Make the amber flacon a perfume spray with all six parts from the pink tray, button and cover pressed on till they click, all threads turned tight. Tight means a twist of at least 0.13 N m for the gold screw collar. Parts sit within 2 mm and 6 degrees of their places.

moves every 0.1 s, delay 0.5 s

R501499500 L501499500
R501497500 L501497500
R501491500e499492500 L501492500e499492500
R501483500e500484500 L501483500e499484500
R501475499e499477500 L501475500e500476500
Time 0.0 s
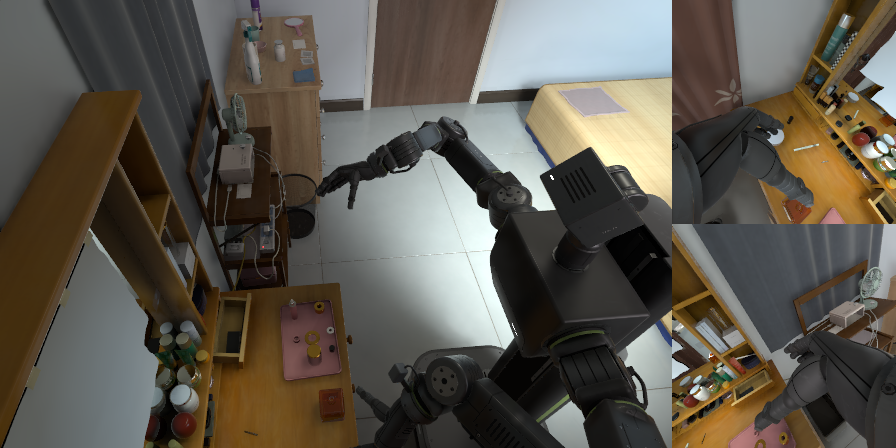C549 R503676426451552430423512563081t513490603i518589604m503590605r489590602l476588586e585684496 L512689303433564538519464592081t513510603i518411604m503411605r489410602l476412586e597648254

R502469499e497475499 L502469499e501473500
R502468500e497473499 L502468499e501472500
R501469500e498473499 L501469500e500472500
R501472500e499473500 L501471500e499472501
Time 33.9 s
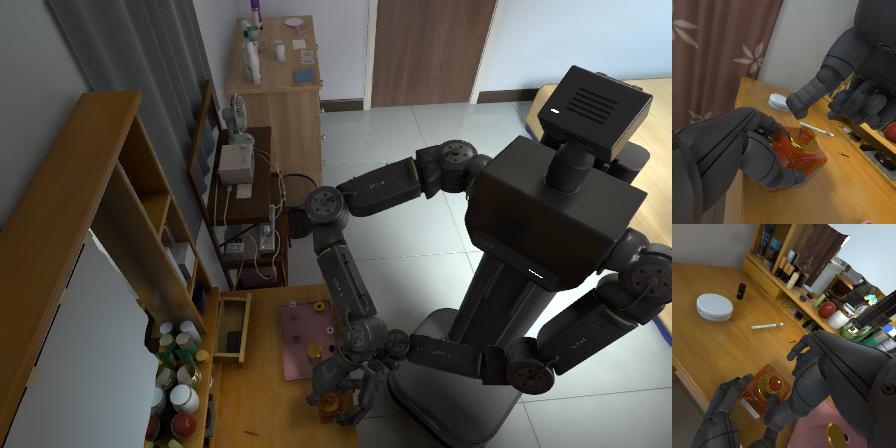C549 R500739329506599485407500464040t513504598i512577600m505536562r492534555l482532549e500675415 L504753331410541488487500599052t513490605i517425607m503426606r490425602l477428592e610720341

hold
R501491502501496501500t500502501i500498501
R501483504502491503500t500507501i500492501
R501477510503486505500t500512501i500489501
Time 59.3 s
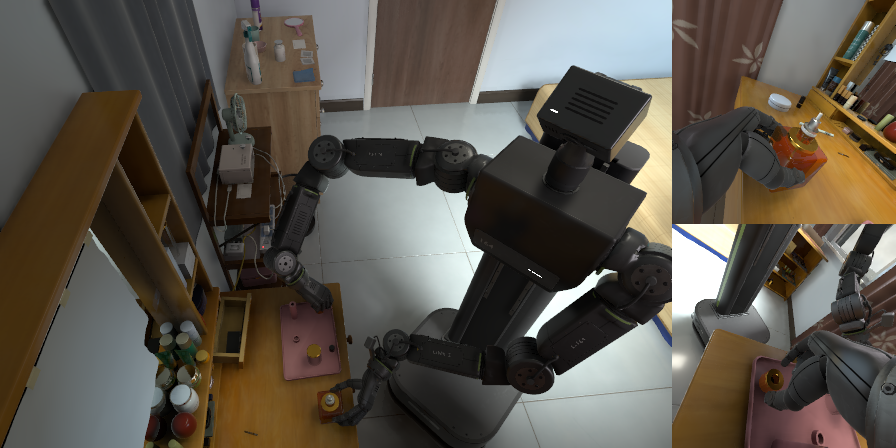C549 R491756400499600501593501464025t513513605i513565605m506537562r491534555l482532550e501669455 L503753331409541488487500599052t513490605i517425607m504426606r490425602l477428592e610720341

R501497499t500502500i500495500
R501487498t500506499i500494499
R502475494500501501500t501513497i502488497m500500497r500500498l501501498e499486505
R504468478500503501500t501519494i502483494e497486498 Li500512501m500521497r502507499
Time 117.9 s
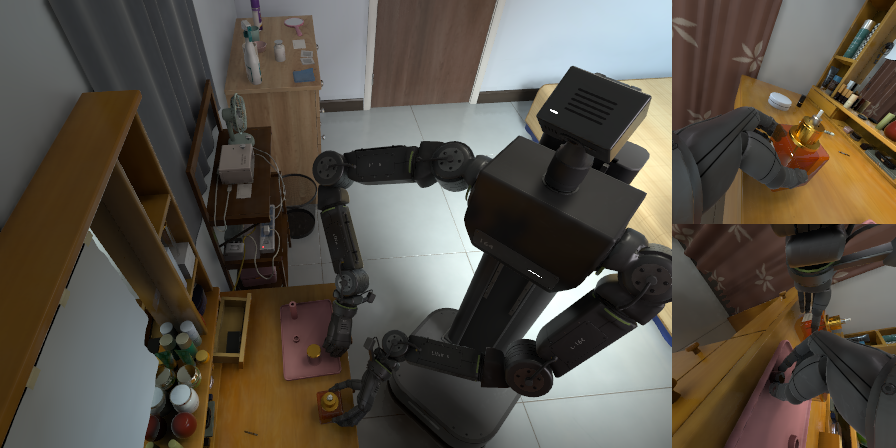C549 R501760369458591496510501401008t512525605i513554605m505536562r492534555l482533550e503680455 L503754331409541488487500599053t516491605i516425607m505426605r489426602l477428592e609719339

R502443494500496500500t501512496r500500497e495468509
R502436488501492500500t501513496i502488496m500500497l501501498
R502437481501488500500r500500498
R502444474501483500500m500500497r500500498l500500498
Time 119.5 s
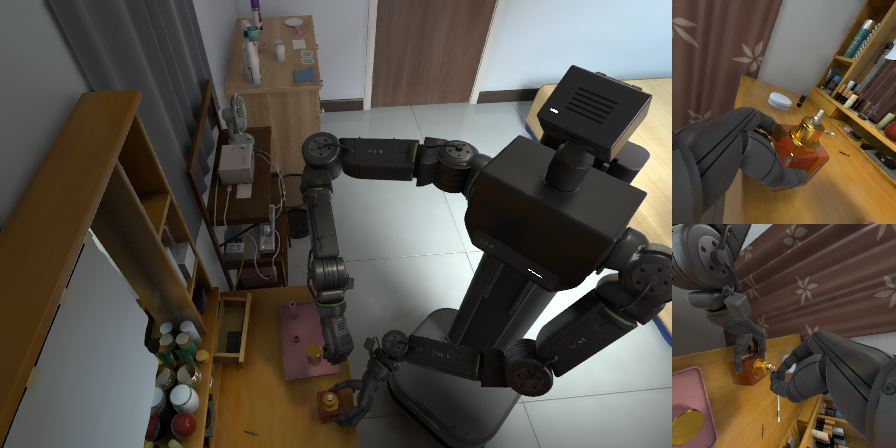C549 R501722345466591477560503420004t513528604i513551605m505537554r492534549l482534544e497659443 L503755331409541488487500599053t516491605i516425607m505426605r490426602l477428592e609719340

R501526491499483500500
R501519496
R501510498
R502504499500498501500
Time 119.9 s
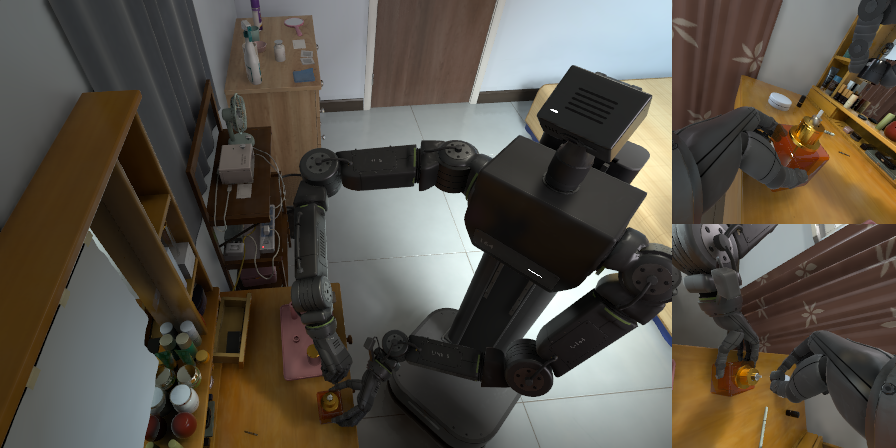C549 R500724335475591468580502440004t513528604i513551605m505538553r492535547l482535543e496663432 L503754331409541488487500599053t516491605i517425607m504426606r490426602l477428592e609719340

R501500500
hold
R501499500
hold
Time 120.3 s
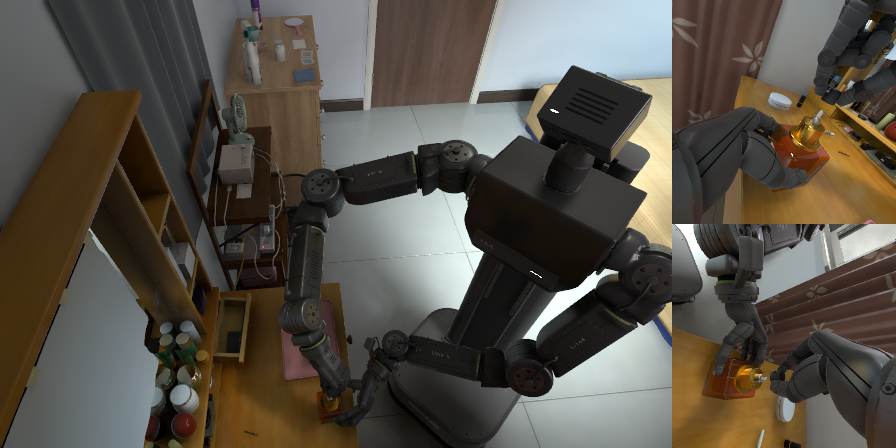C549 R500732330482591463591501458004t513528604i513551605m505538553r491535547l482535543e497670424 L503754331409541488487500599053t516491605i517425607m504426606r490426602l477428592e609719340

Li499508501m500512498
hold
hold
R500500501
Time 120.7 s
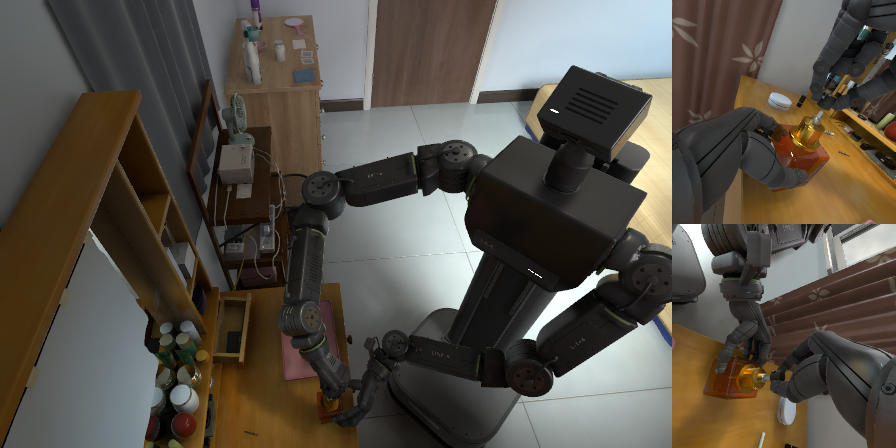C549 R501733330482591463592501460004t513528604i513551605m505538553r491535547l482535543e497671423 L503754331409541488487500599053t516491605i517425607m504426606r490426602l477428592e609719340

R499501502
R499505502
R500508501e501503498
R501507500e501502497
Re500500496
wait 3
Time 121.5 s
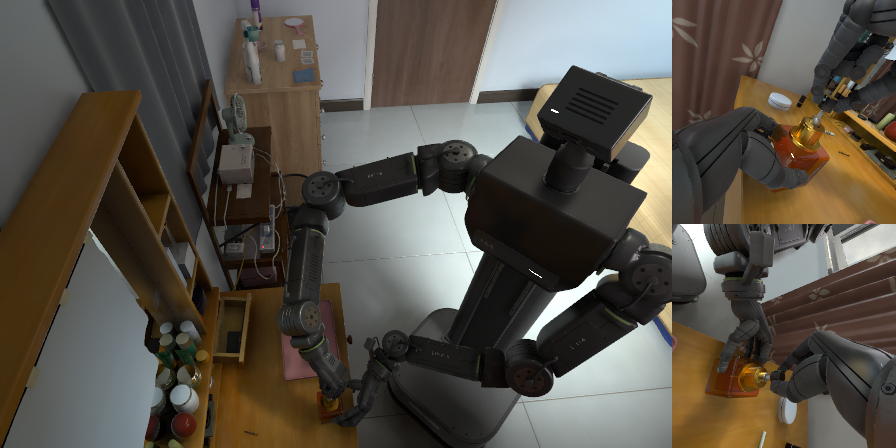C549 R500734331482591463592501460004t513528604i513551605m505538553r491535547l482535543e498671424 L503754331409541488487500599054t516492605i516424607m504427605r490426602l477428592e609719339

hold
hold
R501500500500501500500t501506498i501493498
R501500500500502499500t500499500i500499500
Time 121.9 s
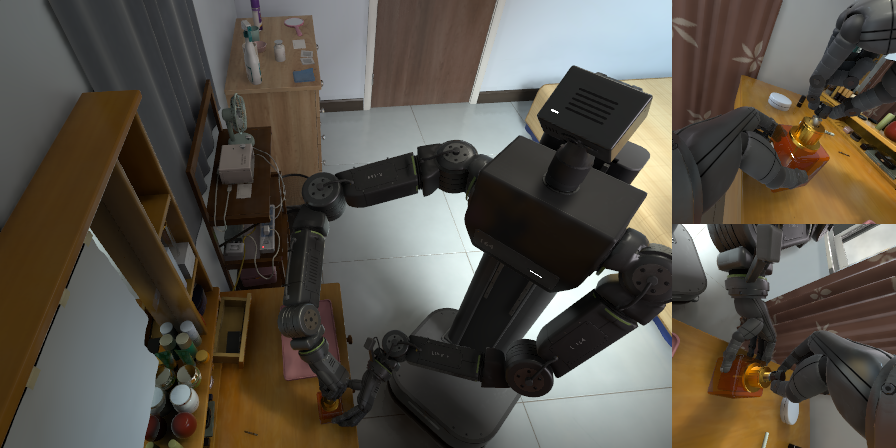C549 R500735331482591463592501460004t512528604i513551605m505538553r491535547l482535543e498672423 L503754331409541488487500599053t516492605i516424607m504427605r490426602l477428592e609719339

R501500501500501500500i500501500
R501500500500499500500t500499500i500502500
Rt500498500i500502500
R501499500t500497500i500502500
R501496500t501494500i500506500m500499503r500500502l500500502
R501492500m500498504r500499503l500499503
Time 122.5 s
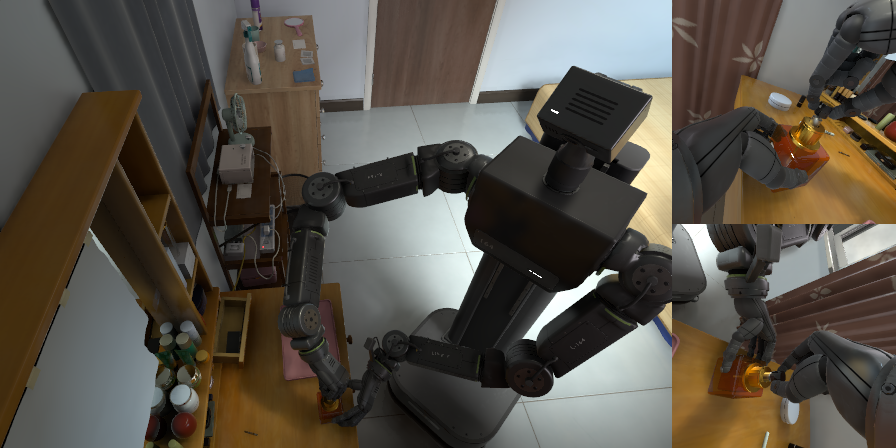C549 R500736331482591463591501459005t512527604i513552606m505538553r491535547l482535543e498672423 L503754331409541488487500599054t516492605i516424607m504427605r490426602l477428592e609719339

R501488500m500499506r500499506l500498505
R501486500t500498500m500500505
R498488502m500501505l500500503
R494491505r500500502l501500501
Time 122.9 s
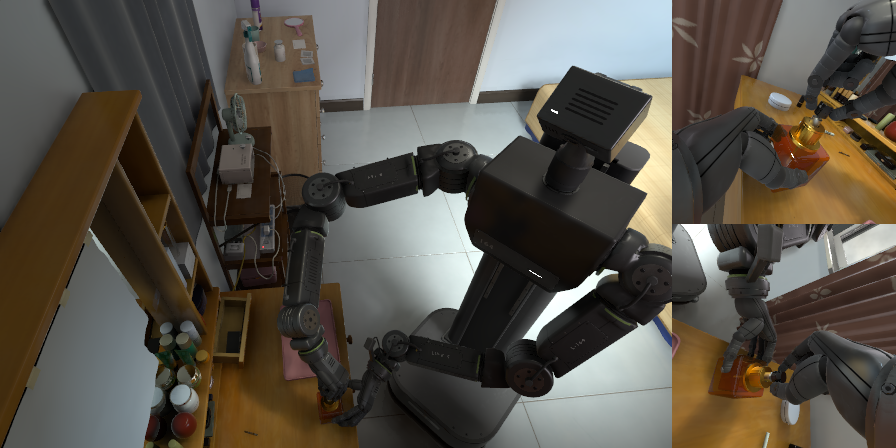C549 R500736331483591463592501460009t512525604i513554606m505538553r491535547l482535543e498672423 L503754331409541488487500599054t516492605i516424607m504427605r490426602l477428592e609719339

R490495507l501500501
R489499507m500500501r500500502l501500501
R491505505l500500501
R494510502l500500501
